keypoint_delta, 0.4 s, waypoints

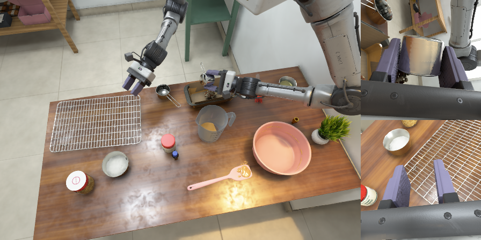R -203 702 494, -57 37 -73, -78 3 63, 36. L 115 732 565, -94 11 33, 11 -80 59, 54. Base. Camera 896, -1 89 45, 100 1 0

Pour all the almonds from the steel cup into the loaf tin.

R500500500 L506516503505481497491456501
